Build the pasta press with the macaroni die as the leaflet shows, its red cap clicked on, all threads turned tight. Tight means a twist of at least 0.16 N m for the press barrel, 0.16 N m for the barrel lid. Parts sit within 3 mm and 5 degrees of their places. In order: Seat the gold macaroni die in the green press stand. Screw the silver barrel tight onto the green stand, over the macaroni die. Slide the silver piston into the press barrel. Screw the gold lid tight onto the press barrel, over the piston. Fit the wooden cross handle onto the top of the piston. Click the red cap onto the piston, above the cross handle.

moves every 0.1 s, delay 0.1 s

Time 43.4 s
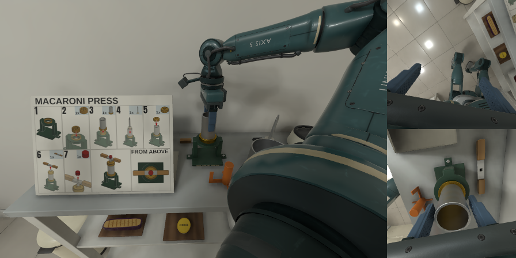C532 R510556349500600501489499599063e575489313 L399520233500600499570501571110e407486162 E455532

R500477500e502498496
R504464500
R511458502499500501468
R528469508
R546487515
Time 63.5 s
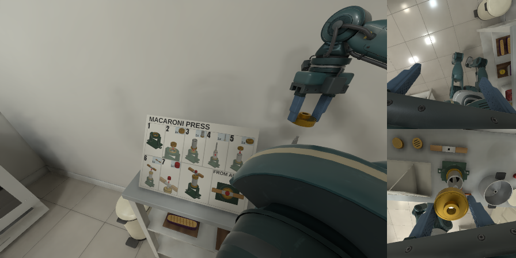C532 R577543336499600494600501504059e608517276 L399520233500600499570501571110e407486162 E455532

R503522499499490499500
R500510500500496500500
hold
hold
hold
hold
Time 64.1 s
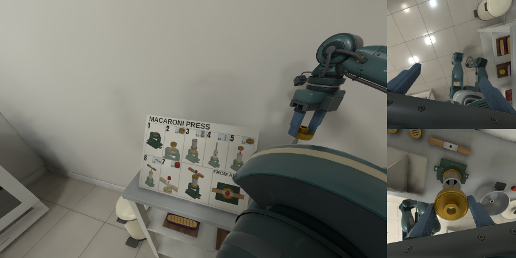C532 R579553334501600493597501522059e610523273 L399520233500600499570501571110e407486162 E455532

R501503502
R501507503501500499500
R501513502
R500517501
R500516500
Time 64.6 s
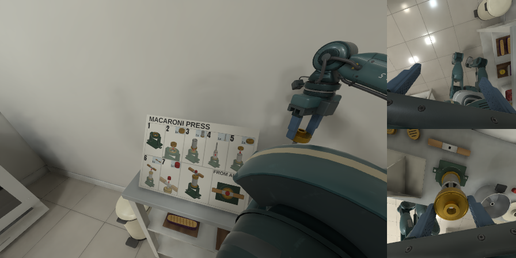C532 R580558335502600494597500522059e610524273 L399520233500600499570501571110e407486162 E455532

R500512500
R500510500
R500509500
hold
hold
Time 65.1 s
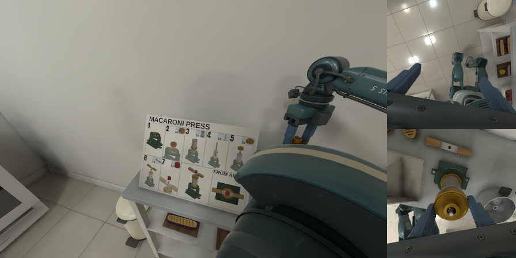C532 R580564335502600494597500522059e610526272 L399520233500600499570501571110e407486162 E455532

hold
hold
R500505500
R500510500
R500510500
R500509500
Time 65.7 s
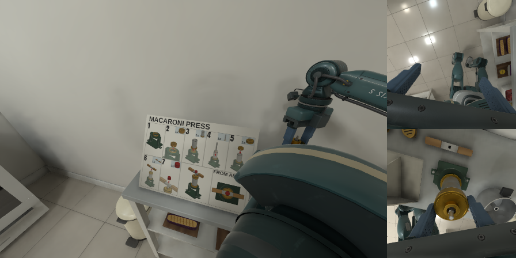C532 R580567335502600494597500522059e610527271 L399520233500600499570501571110e407486162 E455532

R500507500500503500500
R500505500500507500500
R500504500500513500500
R500504500500520500500
R499504500500529500500
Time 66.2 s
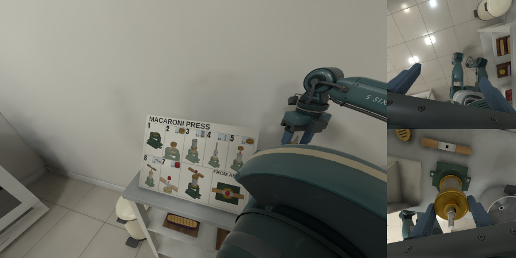C532 R580570335501600494599500512059e610527271 L399520233500600499570501571110e407486162 E455532

R499501501500535500500
R499501502500542500500e498492497
R500501502500547500500
R500501502500550500500
R500501501500551500500e499498494
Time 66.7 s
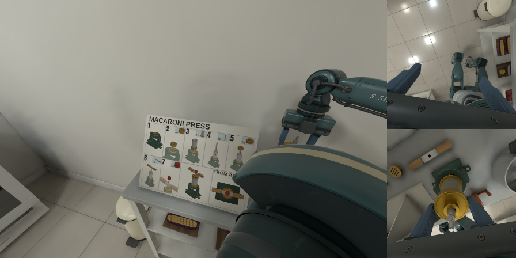C532 R579571335497600495583500444059e609523268 L399520233500600499570501571110e407486162 E455532

R500501502500551500500e501505495
R500501502500551500500e502511497
R500501502500551500500e501507497
R500501502500551500500e501508499
R500501502500551500500e500504499
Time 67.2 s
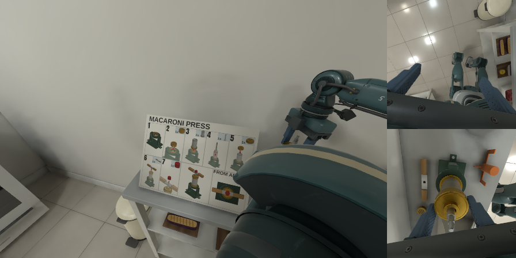C532 R579571335494600500500500400059e609524265 L399520233500600499570501571110e407486162 E455532

R500501502499551500500e501506500
R500501502499551500500e501504499
R500501501499550500500e501506502
R500501501499551500500e501503501
R500501501500549500500
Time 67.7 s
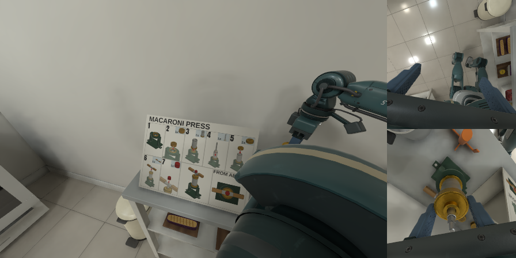C532 R579571336497600505417501444059e610527264 L399520233500600499570501571110e407486162 E455532

R500501501500536500500e500500502
R500501501500523500500e502510504
R500501501500518500500
R500501501500517500500
R500501501500517500500e500498501
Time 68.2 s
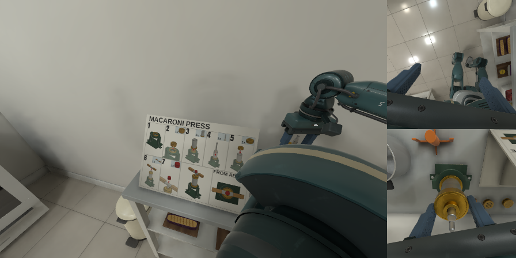C532 R580571336501600506400501500059e610528265 L399520233500600499570501571110e407486162 E455532

R500501501500519500500
R500501501500531500500
R500501501500544500500e498490503
R500501501500549500500e501501506
R500501501500550500500e501500506
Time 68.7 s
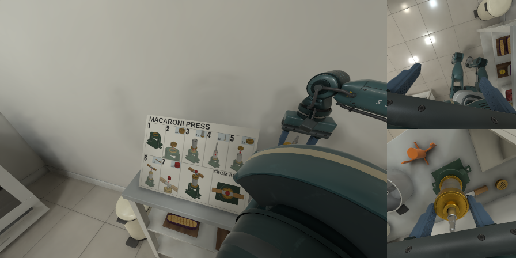C532 R580571336503600505412500547059e609524265 L399520233500600499570501571110e407486162 E455532

R500501501500551500500
R500501501500551500500e497487504
R500500501500551500500
R500501501500551500500e500499506
R500501501500551500500e501502506
